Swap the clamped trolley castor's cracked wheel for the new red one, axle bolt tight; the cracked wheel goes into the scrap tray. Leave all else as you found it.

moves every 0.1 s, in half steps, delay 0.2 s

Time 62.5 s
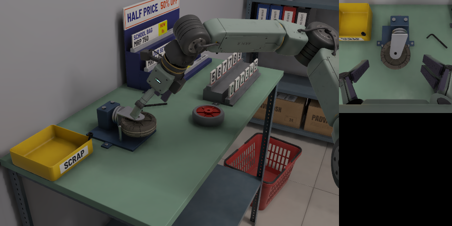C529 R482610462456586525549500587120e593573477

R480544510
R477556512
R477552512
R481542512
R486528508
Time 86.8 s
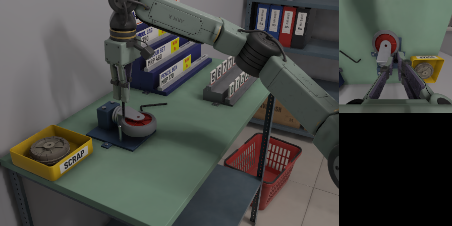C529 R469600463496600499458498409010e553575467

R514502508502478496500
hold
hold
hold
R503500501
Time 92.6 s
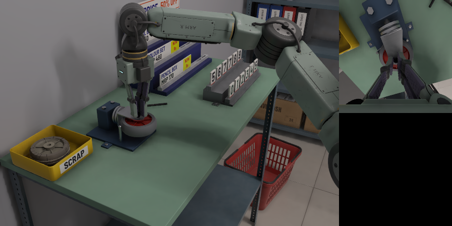C529 R475614466499600499585501553010e565568469

R503504501499610498500e499506503
R503504501499612498500
R503504501499610498500e499504503
R502504499499610498500
R502504499499602498500e501496497
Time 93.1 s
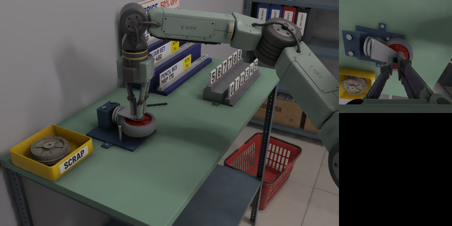C529 R475614466499600500591501459010e565568470

R502504499500568500500
hold
hold
hold
R500500500500500500500
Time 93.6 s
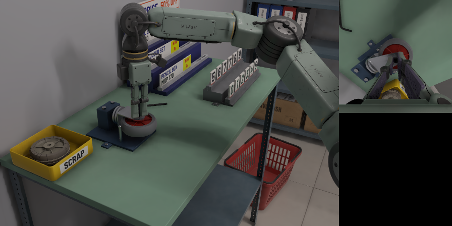C529 R475614467499600500544501410009e565567469

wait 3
R502502499500484500510
R502504499500464500500
R502504499499432498500
R500502500499406498500
R500500500500392500500
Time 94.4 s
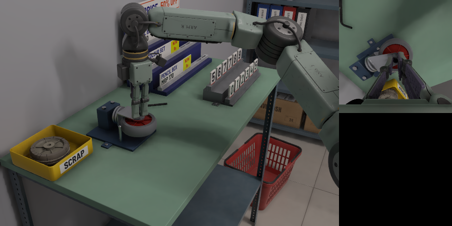C529 R476614466499600500554501416014e565567469

R499500498500388500500
R500500500500388500500
R500500500500388500500
R500500500500390500500
R499500498500388500500
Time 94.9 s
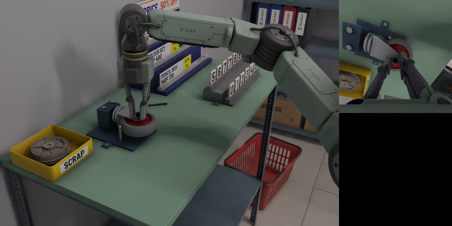C529 R476614466500600500600500491020e564573471

R499502498500388500500
R500500500500390500500
R500500500500386500500
R500500500500390500500e498506501
R500500500500390500500e502496499
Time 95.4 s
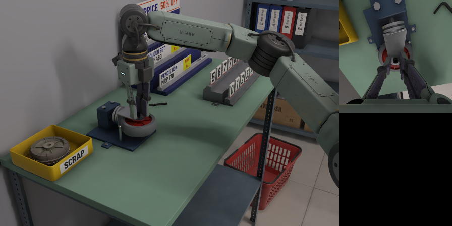C529 R476615466500600500562500578020e563577473

R500500500500390500500
R501500502500390500500
R500500500500388500500e500500500
R500500500500388500500e503490498
R500500500500390500500
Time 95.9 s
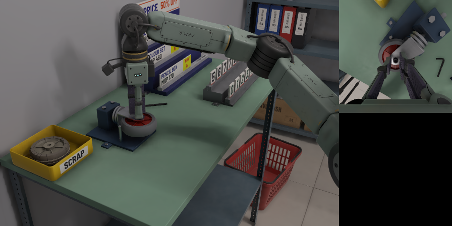C529 R476614466500600500469500595020e562579473

R500500500499390498500
R500500500499388498500e496508500
R500500500500390500500e503490498
R501500502500388500500
R500500500500388500500
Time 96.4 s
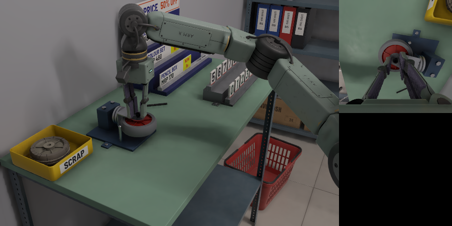C529 R476615466501600500404501527020e562579473

R499502498500390500500e501504502
R500500500500390500500e506488499
R501498502500390500500
R500500500500390500500
R499502498500398500500
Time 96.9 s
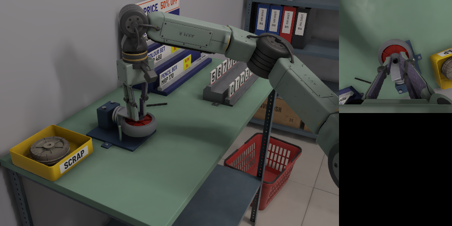C529 R476615466500600501425500434020e562578473

R500500500500434500500
R500496500500472500488
R500496500500498500500
R500498500500510500500
R500502500500520500500
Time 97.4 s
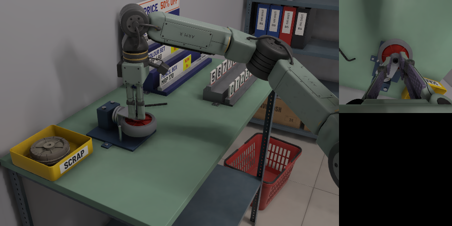C529 R476614466499600500484500401020e562580473

R500502500500530500500
R500502500500560500500
R500502500500592500500
R499502498500610500496
R499502498500612500500
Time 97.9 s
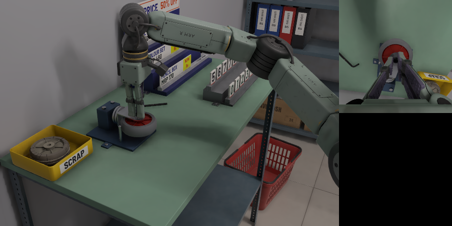C529 R476614466500600501460500408010e562579473

R499502498500612500504e506480494
R500502500500610500500
R498502501500612500500
R498502501500612500500
R498502501501612502500
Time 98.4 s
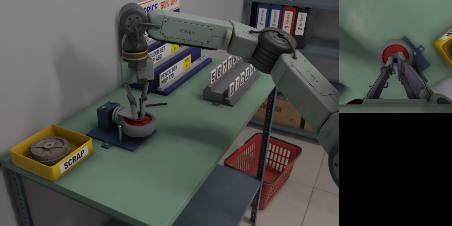C529 R476614466500600501402500483009e563574472

R498502501501610502500
R498502501500610500500e507472489
R498502501500612500500e503486493
R498502501502612499500e504500500
R501502502502612499500
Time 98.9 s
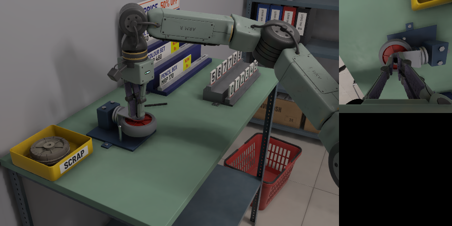C529 R476614466501600500432501573009e564569470

R501502502500614500500e503498501
R501502502501612502500e502504503
R501502502502610499500
R501502502502614499500e499506503
R501502502500612500500
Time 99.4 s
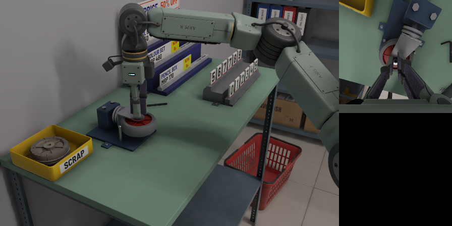C529 R475614466500600499524501597009e565568470

R501502502500614500500e503498501
R503502501500612500500e499504503
R503502501500612500500
R503502501500614500500e501502502
R503502501499614498500e498504501
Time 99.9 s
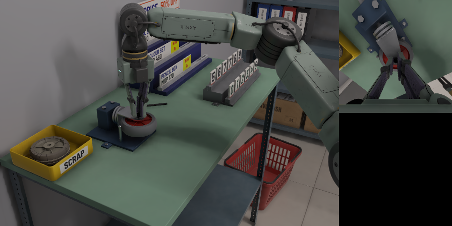C529 R475614466499600500594501533009e565568470

R503502501499614498500
R502502499499612498500e498504501
R502502499502612499500
R502502499500604500500e499494498
R502502499500566500500
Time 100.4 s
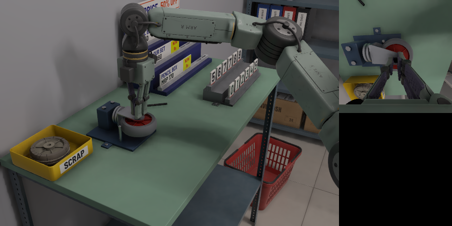C529 R475614466499600500579501438009e565568470

hold
hold
R502502499499500498500
hold
hold
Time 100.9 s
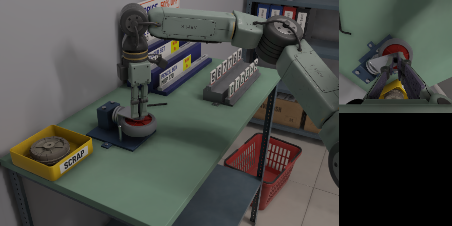C529 R476614467499600500539501408009e565567469

R500500500500500500500
hold
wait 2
R502500499500482500511
R502502499500462500500
R502502499500432500500
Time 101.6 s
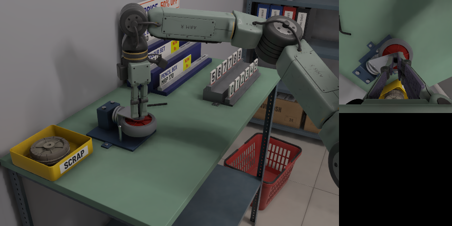C529 R475614467499600500539500408009e565567469

R500502500500406500500
R500500500499390498500
R499500498500388500500
R500500500500388500500
R500500500500388500500
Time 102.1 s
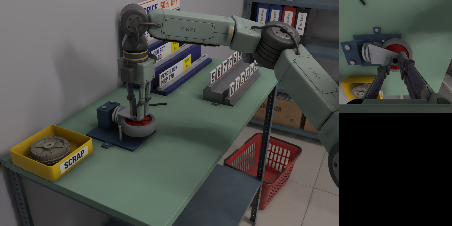C529 R476615466500600500594500467020e564572471

R500500500500388500500
R499500498500386500500
R500500500500388500500
R500500500500386500500
R500500500500386500500
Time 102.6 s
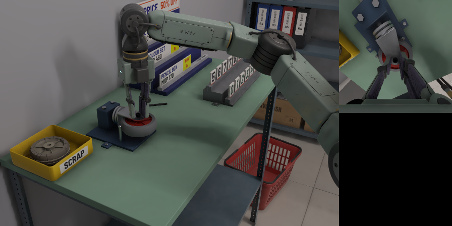C529 R476614466500600499585500553020e563576472

R499500498500388500500e496506500
R500500500500388500500e499496498
R500500500500388500500
R501500502500386500500
R500500500500386500500e500500500
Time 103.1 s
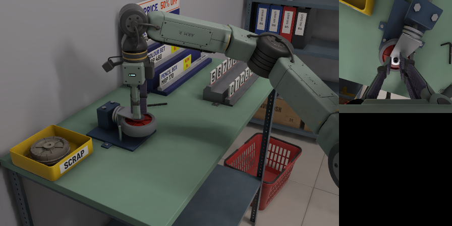C529 R476614466500600499502501600020e562578473

R500500500500390500500e503488498
R500500500500388500500
R500500500500386500500
R500502500500388500500e500500500
R500500500500386500500e503490498
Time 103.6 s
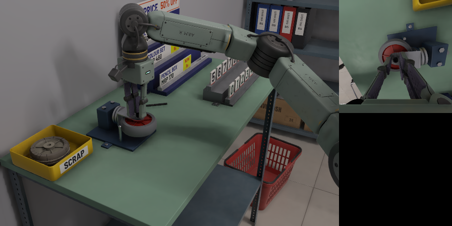C529 R476614466500600500412500547020e562579473

R500498500500388500500
R500500500500388500500
R500502500500388500500e497508502
R500500500500386500500e503490498
R500498500500390500500
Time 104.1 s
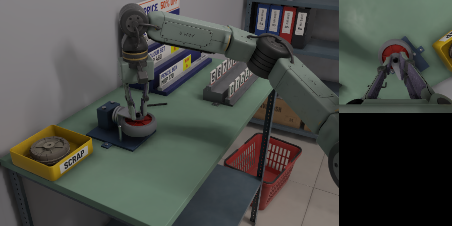C529 R476615466500600500409500460020e562579473

R500500500500388500500
R500502500500396500500
R500500500500430500500
R500498500500472500487
R500500500500498500500
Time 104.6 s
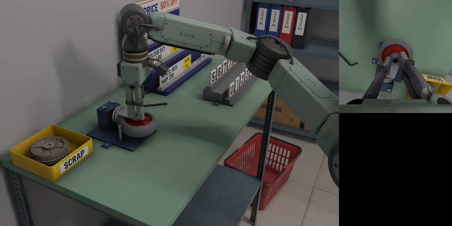C529 R476614466499600500482500402020e562580473

R500502500500510500500
R500502500500518500500
R499502498502530499500
R499502498500562500500
R499502498500592500500
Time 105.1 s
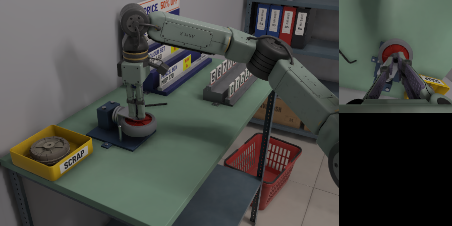C529 R476614467499600500476500403010e562580473

R499502498500608500500
R499502498500612500500
R500502500500612500500
R500502500500612500500e505474492
R500502500500614500500
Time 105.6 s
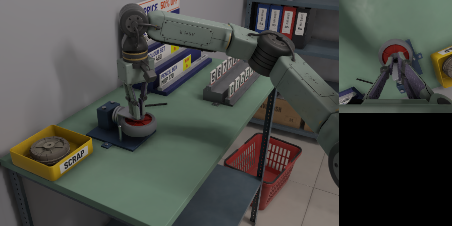C529 R476614466500600501412501453010e563577472

R498502501500614500500
R498502501500612500500
R498502501501612502500
R498502501503612501500
R498502501502614499500
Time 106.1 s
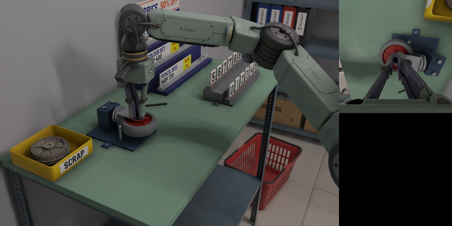C529 R476614466501600500413501549010e564571471

R498502501500610500500e500500500
R501502502500612500500
R501502502500612500500e502506503
R501502502502612499500e499506503
R501502502502612499500
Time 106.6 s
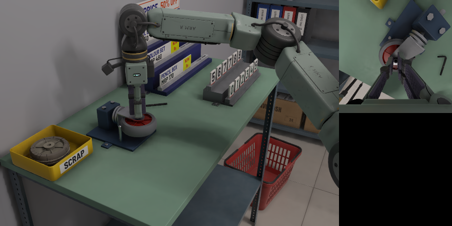C529 R476615466500600499494501600010e565568469

R501502502502612499500e503498501
R501502502500614500500e501502502
R501502502500612500500
R503502501500614500500e501504502
R503502501502610499500
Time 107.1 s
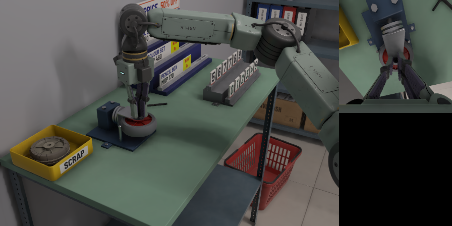C529 R475615466499600499581501559010e565568470

R503502501499610498500e500500500
R503502501499614498500e499506503
R503502501499612498500
R502502499500612500500
R502502499500610500500e505480492
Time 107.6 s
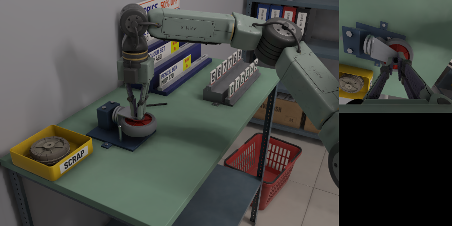C529 R475615466499600500593501464010e565568470

R502502499499604498500
R502500499499568498500
hold
hold
hold
